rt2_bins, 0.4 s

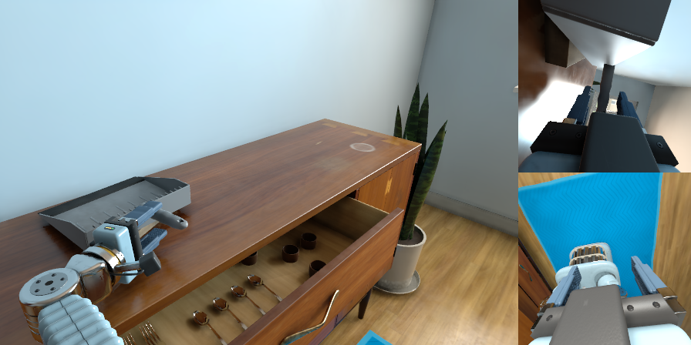R 424 -202 840, 0 0 -100, 0 -100 0, 94. L 11 689 855, 91 43 -1, -2 8 100, 49. Camera -256 172 1220, 66 62 -43, 70 -72 3

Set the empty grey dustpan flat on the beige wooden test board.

0 128 128 128 128 128 128 0 73 106 154 128 128 128 104
